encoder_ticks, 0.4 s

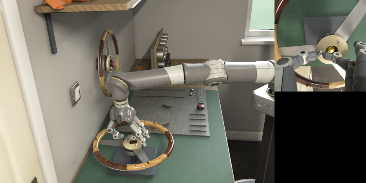R joints 12 76 -51 30 17 104 159, 761 -306 131, -2 2 -100, -68 73 2, 12, tips 0 -19 158, 30 99 175, 0 16 161, -30 94 177. Torso joints 811. Base. Camera 1310 634 879, -50 -75 -43, -81 58 -6
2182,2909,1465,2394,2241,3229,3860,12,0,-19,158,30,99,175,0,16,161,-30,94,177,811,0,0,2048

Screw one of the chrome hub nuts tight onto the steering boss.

2198,2916,1490,2362,2209,3243,3704,16,0,-22,158,30,99,175,0,19,161,-30,94,177,811,0,0,2048
